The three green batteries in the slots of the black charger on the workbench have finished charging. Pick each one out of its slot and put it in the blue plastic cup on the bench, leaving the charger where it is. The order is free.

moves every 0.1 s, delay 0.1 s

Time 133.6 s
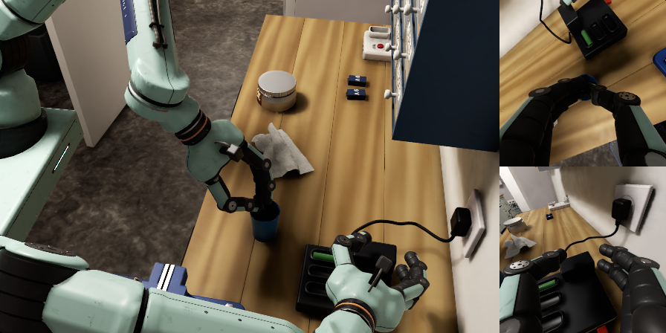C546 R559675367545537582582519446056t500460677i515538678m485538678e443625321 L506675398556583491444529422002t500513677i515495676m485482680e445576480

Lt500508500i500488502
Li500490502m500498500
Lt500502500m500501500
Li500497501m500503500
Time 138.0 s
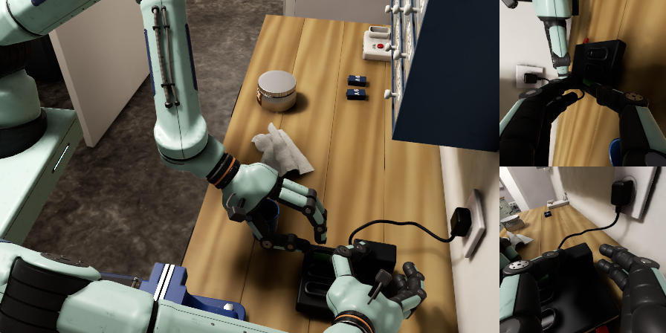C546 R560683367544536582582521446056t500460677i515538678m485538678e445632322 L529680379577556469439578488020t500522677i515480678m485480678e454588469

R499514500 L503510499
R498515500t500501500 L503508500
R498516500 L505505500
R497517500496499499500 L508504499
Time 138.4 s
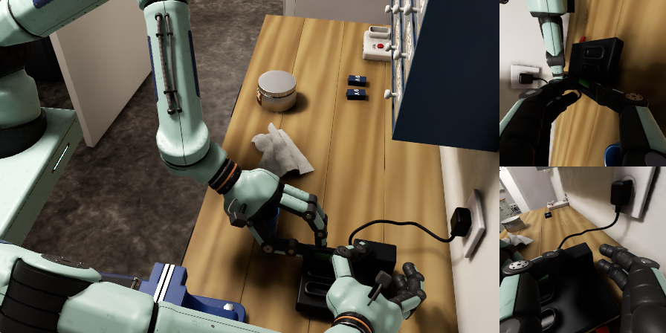C546 R559683367545535582582522446056t500460676i515538678m485538678e445633322 L529683379577556469439578488020t500522677i515480678m485480678e456590468

R496517500 L511503498
R496518500 L513503498
R496518500 L515503498
R495518500t500496501 L516503498
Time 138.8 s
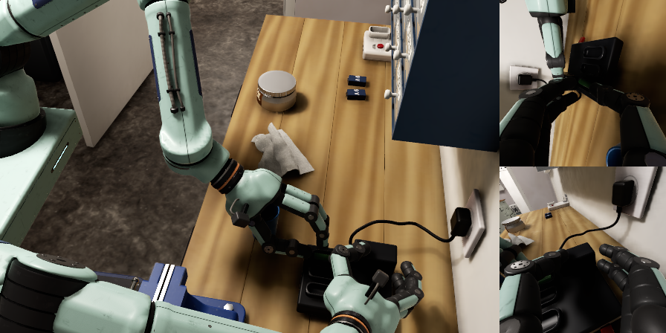C546 R559683367545534582581522446052t500464676i515538678m485538678e444632321 L530683379576557468438577488021t500523676i515480678m485480678e456591468

Rt500494501 L516502499
R496519500 L515501500t500498500
Rt500492502 L514499500t500497500
Rt500492502 L513499500
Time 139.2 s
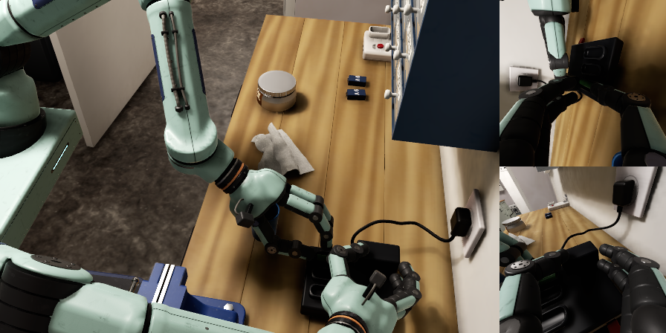C546 R558683367545534582581522446052t500464676i515538678m485538678e444631320 L531683378575557468437577489023t500525677i515480678m485480678e456591468

Rt500491502 L512500500t500493499
Rt500491502 Lt500491499
Rt500490502
Lt500489498
Rt500490501 L511501500t500488498
R498518502t500490501 L508501500t500487497
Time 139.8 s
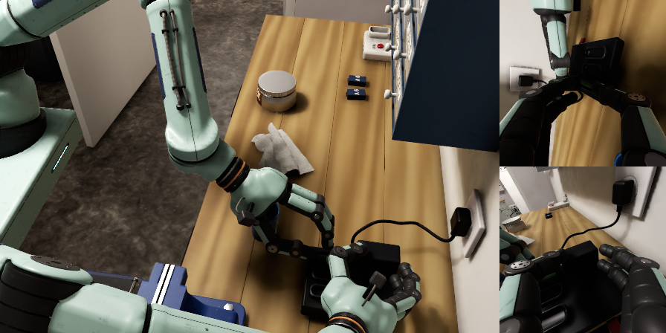C546 R558683366545534582581522446054t500462677i515538678m485538678e443631320 L532682378575558468436576489025t500527678i515480678m485480678e456591468

R500517501t500490501 L506501501t500487497
R500514501t500490501 L504501502t500486496
R500510501 L502499502
R500506501 L500497502t500488496
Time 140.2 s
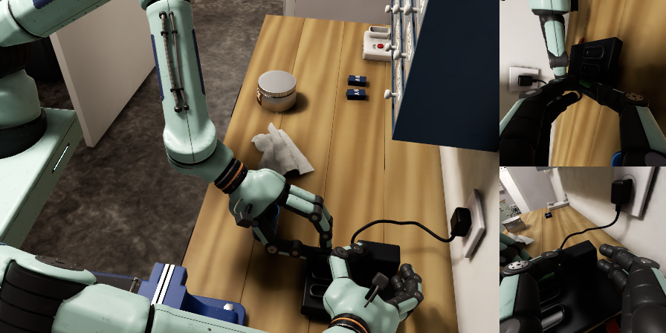C546 R558683366545535582581523446057t500458677i515538678m485538678e444632321 L531683378576557468437577488020t500523677i515480678m485480678e456591468

R499501501 L499496501t500491497
R500496501t500498501 L497498500t500505501
R502494500t500499500 L499497499t500508502
R506495499t500502500 Lt500508502
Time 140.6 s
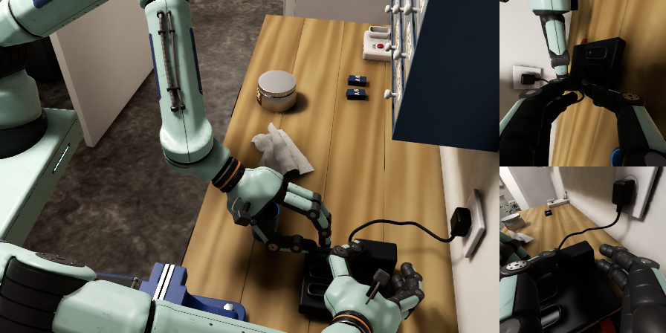C546 R559682366544537582582521447063t500453678i515538678m485538678e444630321 L530682379577556469438578488013t500516675i515480678m485480678e455590468

R508500498t500506499 L500499500
R505505499t500506499
R502507500t500505499
R500509500
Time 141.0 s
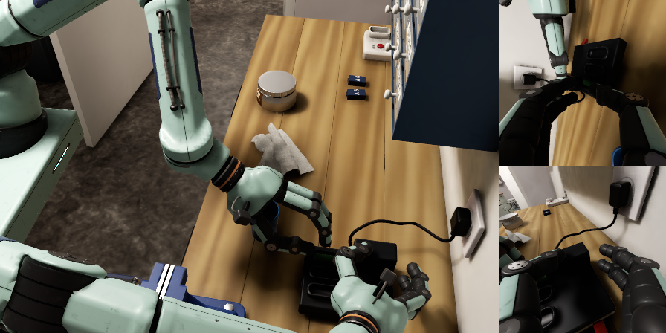C546 R561682366544538582582520447059t500457677i515538678m485538678e445634324 L531681378577556469439578488019t500521676i515480678m485480678e455589468

R500513500t500503500
R501514500
R501514500t500504500
R500514500
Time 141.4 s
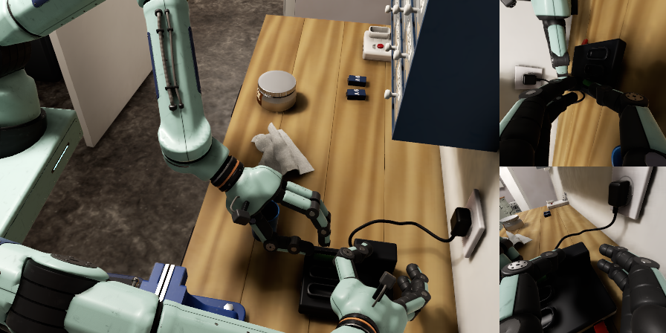C546 R561683366544536582582521447059t500457677i515538678m485538678e446636324 L530681378577556469439578488019t500521676i515480678m485480678e455589468

Rt500505500
Rt500505500
Rt500506500 L501501499
hold
hold
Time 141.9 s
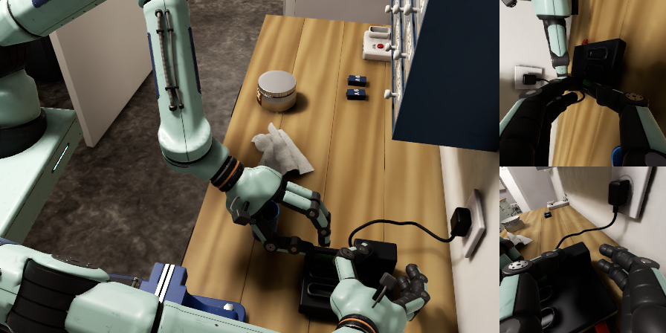C546 R561683366544535583582522447058t500458677i515538678m485538678e446637324 L530681378577556469439578488019t500521676i515480678m485480678e455590468

Rt500506499
L502502500
Rt500506499
Rt500506499
Rt500507499
hold
L501502500500499500500
R502514499 L501504500500497500500
